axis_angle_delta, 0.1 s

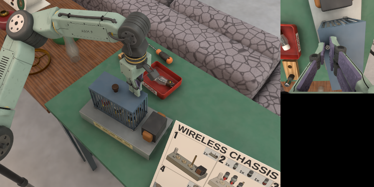R 705 -100 200, 0 0 -100, -98 -20 0, 9. Base. Camera 452 -512 833, 32 49 -81, 83 -56 -2

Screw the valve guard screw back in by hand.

position: 0.0 0.0 0.0; rotation: -0.06 -0.29 -0.95 0.3; gripper: 0.0
base: 0.0 0.0 0.0
